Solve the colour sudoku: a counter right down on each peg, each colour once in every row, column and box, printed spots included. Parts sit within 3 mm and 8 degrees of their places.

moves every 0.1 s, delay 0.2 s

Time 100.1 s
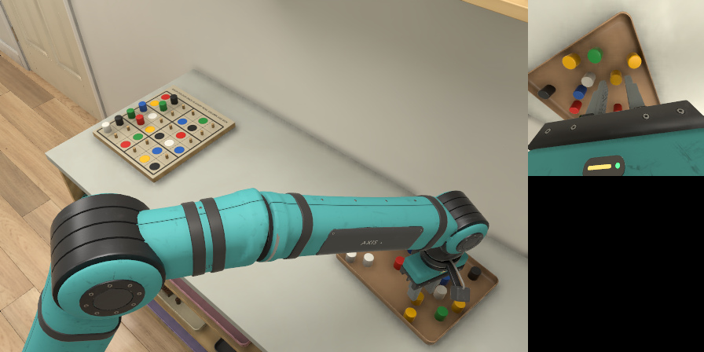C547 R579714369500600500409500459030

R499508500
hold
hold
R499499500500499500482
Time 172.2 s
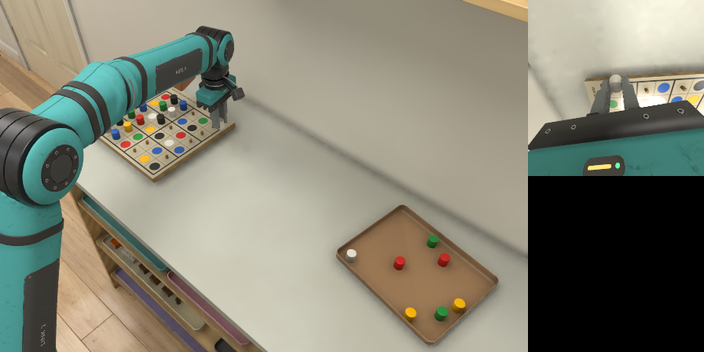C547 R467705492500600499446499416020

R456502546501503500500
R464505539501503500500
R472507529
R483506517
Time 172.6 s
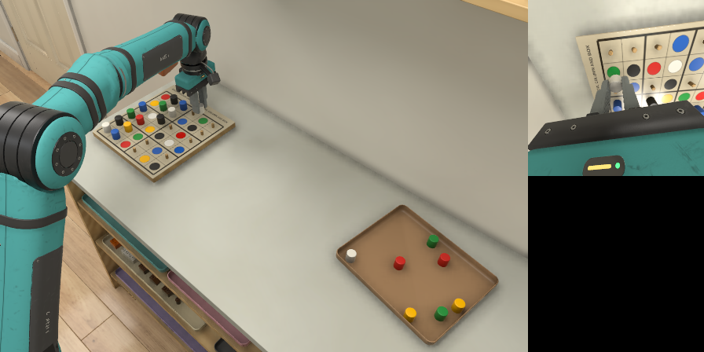C547 R453706507500600500444500417020

R491503508
hold
hold
hold
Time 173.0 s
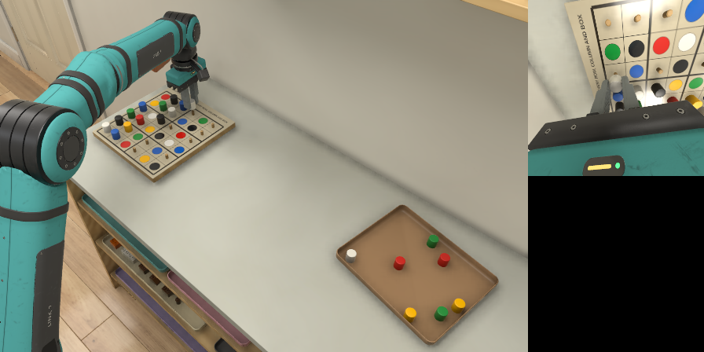C547 R446708515500600500442500418020

hold
hold
R500498498
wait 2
R500499498
R501502498
R501504498
R500505499
R500506499
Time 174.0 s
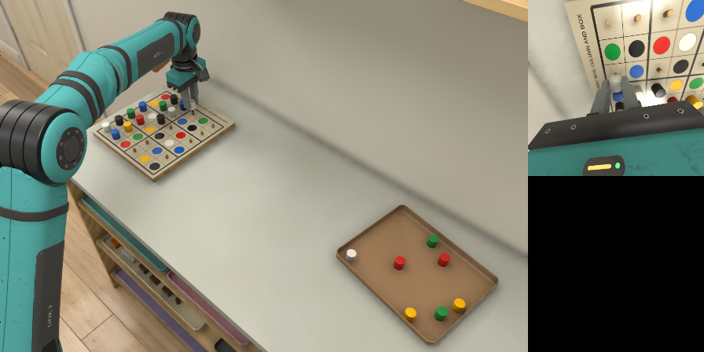C547 R446709515500600500442500418020

R499506499
R500506499
R500506499
R500506499
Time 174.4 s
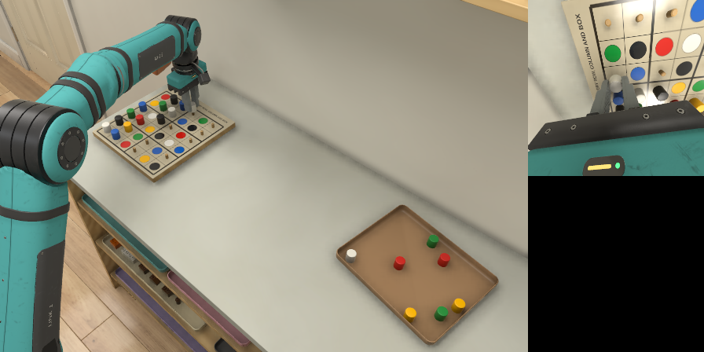C547 R446711514500600500442500418020

R500507498
R500506498
R500504498
hold
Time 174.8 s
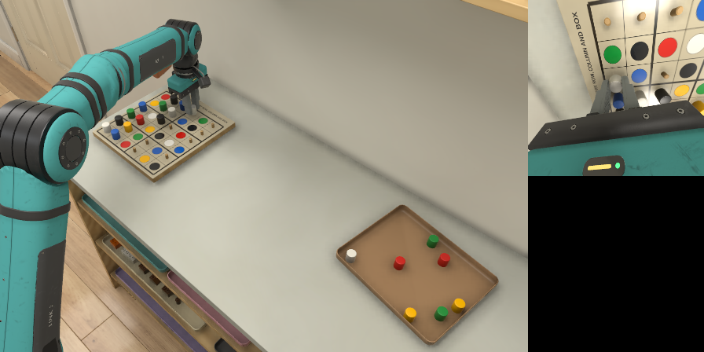C547 R446714515500600500442500418020

hold
hold
R500499498500500500510
hold
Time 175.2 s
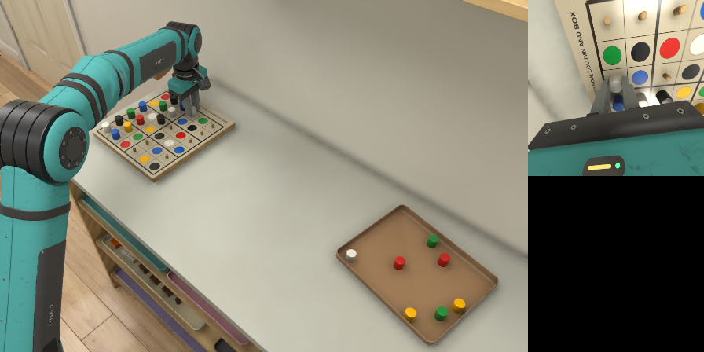C547 R446715515500600501442500418020

hold
R499498499
R499496499
R500485498
R504473495
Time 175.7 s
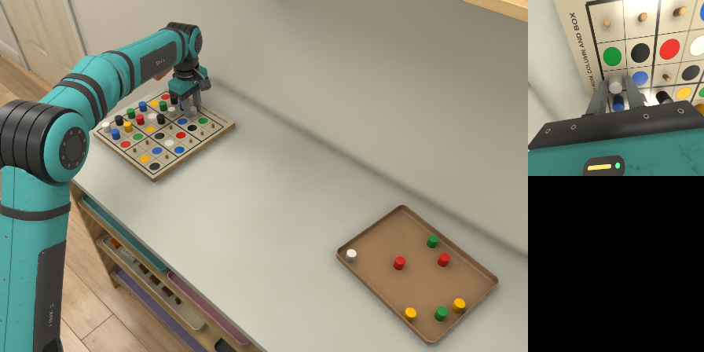C547 R446715514500600500442500418030

R517468482500501500500
R531473468
R543482456500502500500
R548490451500502500500
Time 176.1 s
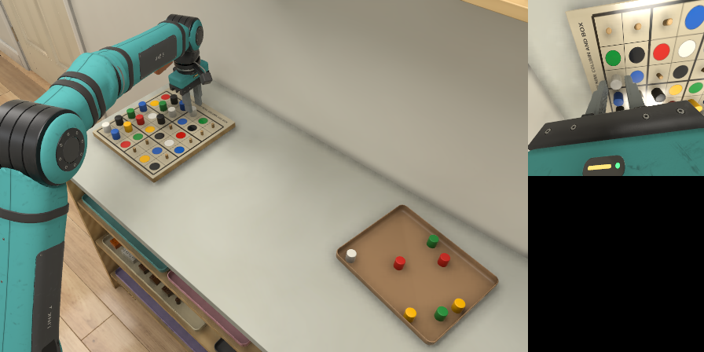C547 R449708512500600500442500419030

R550495450500502500500
R550498449500503500500
R550498449
R550498448500503499500
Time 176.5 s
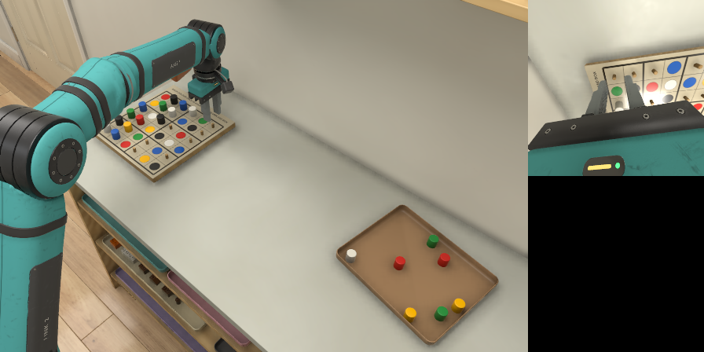C547 R463705498500600500440500420030

R551498448
R551498448499503500500
R551498449
R550499449499503500500
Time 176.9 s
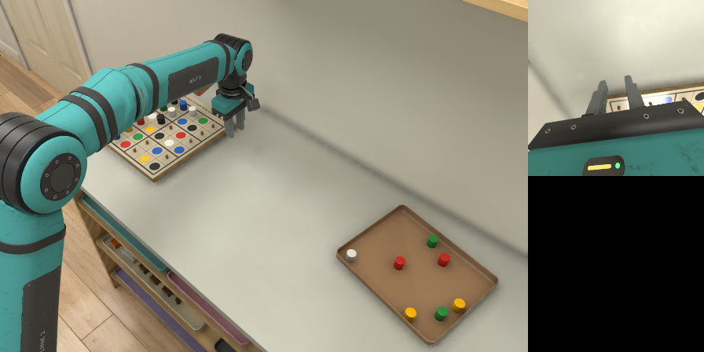C547 R482705480500600501438501422030

R550498448
R551499448500503499500
R551498448500503499500
R551498449500503499500
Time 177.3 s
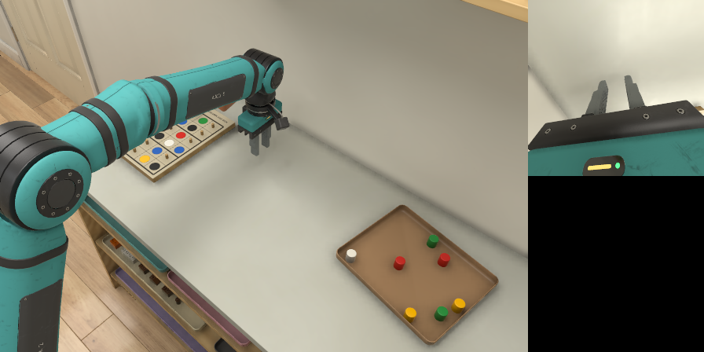C547 R499705463499600500436500423030

R550499449
R551499449500502500500
R551499448500503500500
R551498448
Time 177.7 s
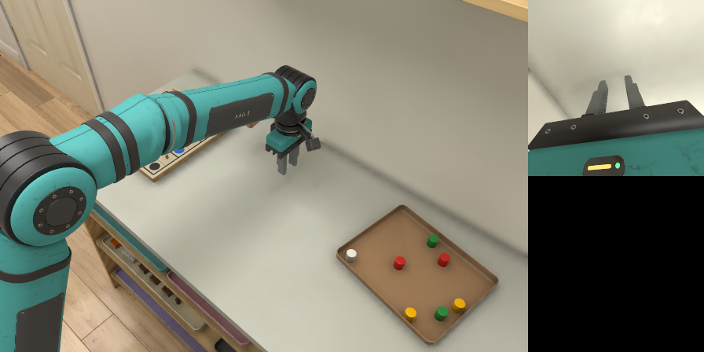C547 R516705447500600501433500425030

R550498448499503499500
R550498449499503499500
R551499449
R551499449500502500500
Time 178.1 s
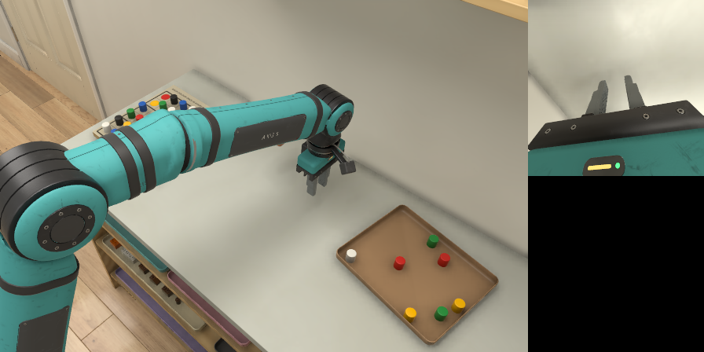C547 R532705430500600501431500427030

R551499448500502500500
R551499448500503499500
R551498448499503499500
R550498449499503499500
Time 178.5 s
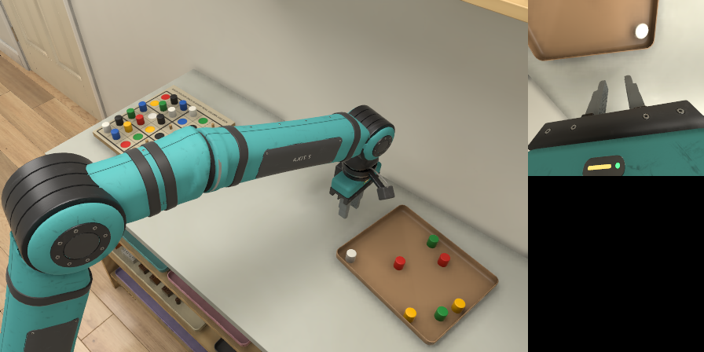C547 R547705416499600501430500429030

R550499449
R550499449500503500500
R550499449
R551499449500503499500
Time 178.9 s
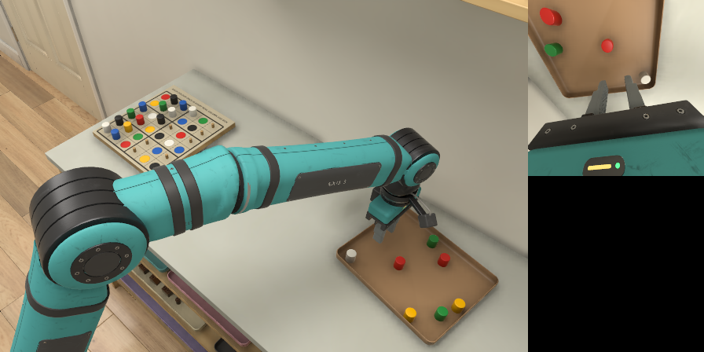C547 R566705397500600500427500431030

R551501449499503499500
R550502449499503499500
R548507452
R544511455500502500500
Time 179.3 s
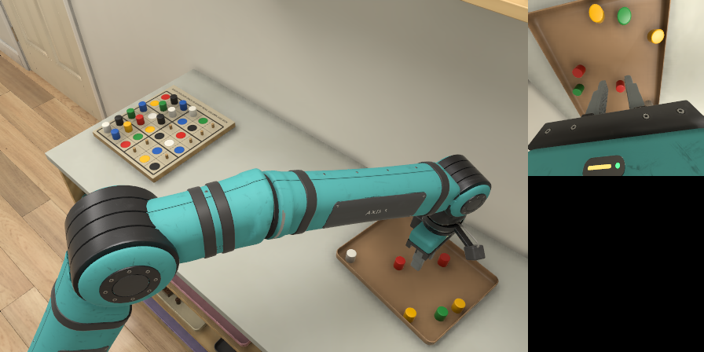C547 R583705381500600501425500434030

R534518465500502500500
R524520476
R512515487499501499500
R505508494
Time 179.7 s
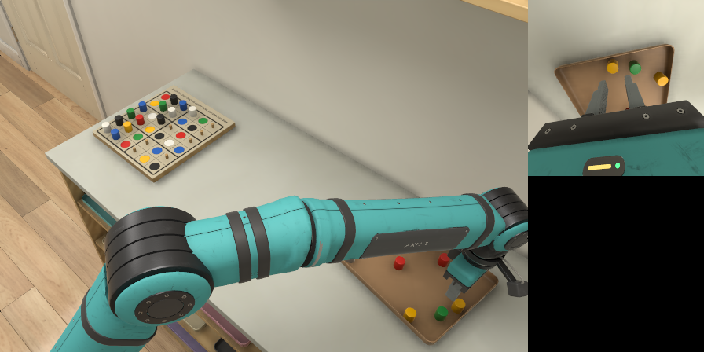C547 R596709368499600501424500435030

hold
hold
hold
R499498501
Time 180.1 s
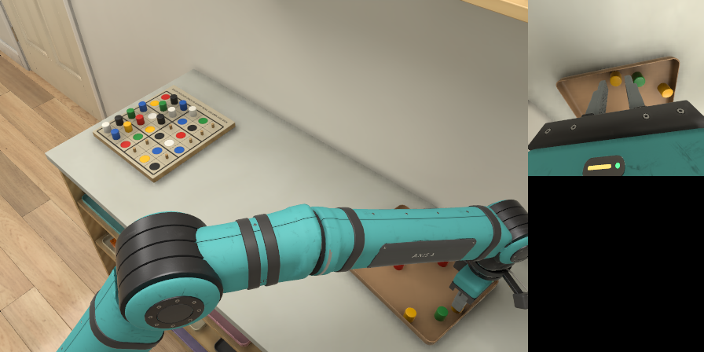C547 R600713365500600500423500436030

hold
hold
R498498502
hold
R498498502
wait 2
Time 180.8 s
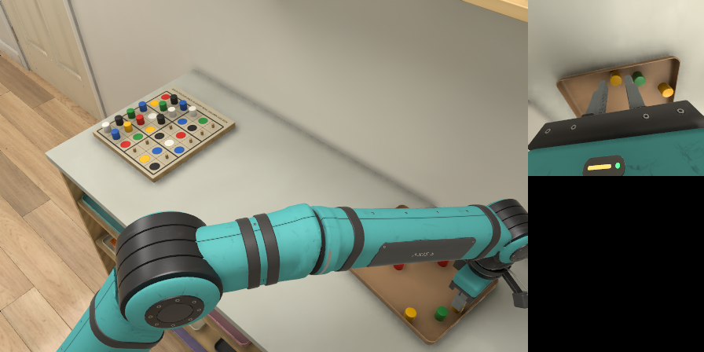C547 R600713365500600500423500436030

hold
R499507500
R498515501
R498518501
R498515501
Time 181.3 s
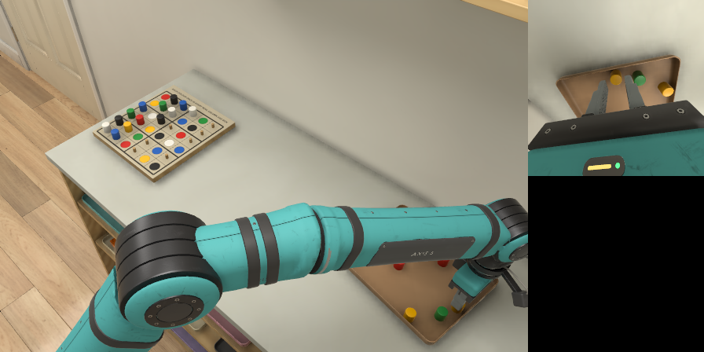C547 R599714365500600500423500436030

R498508500
R499503500
hold
R499499500500500500482
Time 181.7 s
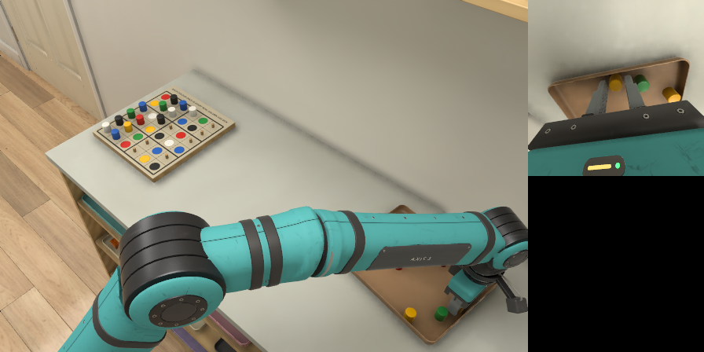C547 R599719366500600500423500436030

hold
hold
hold
hold
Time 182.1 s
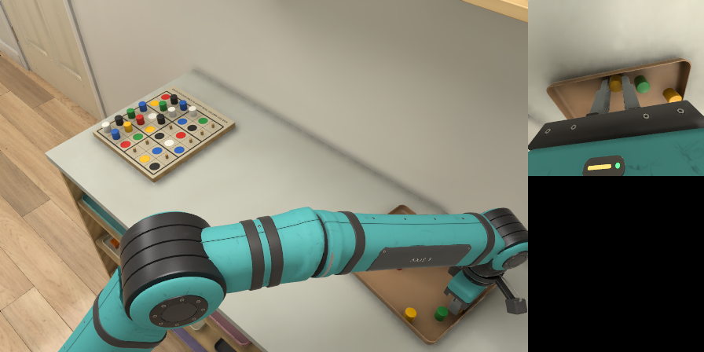C547 R599720365500600500423500436021

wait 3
R499499499
hold
hold
R499485500
R497471503
R485460512
R471460523500501500500
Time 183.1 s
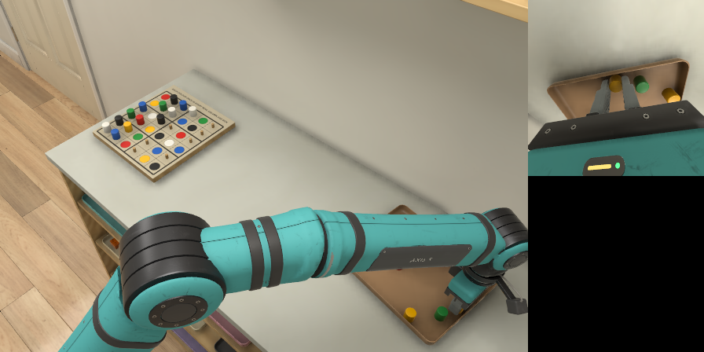C547 R599718365500600500423500436021

R458470533
R449481540500502500500
R445491543
R443496545500502500500
